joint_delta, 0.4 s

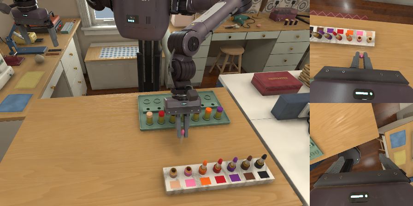R joints -16 140 24 107 -73 45 132, 446 -322 1184, 0 0 -100, 0 -100 0, 110. L joints 110 36 -122 82 -59 -7 -28, 666 267 1018, 45 14 -88, 29 -96 0, 12. Torso joints 771. Base. Camera 1072 242 1500, -74 -13 -66, -18 98 1

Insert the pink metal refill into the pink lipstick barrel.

R501499500502499500500500 L443421492271544584394488 B500500500
